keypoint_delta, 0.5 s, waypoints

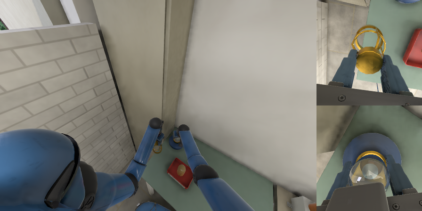R 166 837 516, -3 94 34, 100 0 9, 57. L -10 731 408, 2 100 5, 80 1 -59, 42. Base. Camera 927, 0 68 74, 100 0 0

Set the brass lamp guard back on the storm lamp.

R500500500478500498523500501 L500499500492500506508501494 B500500500
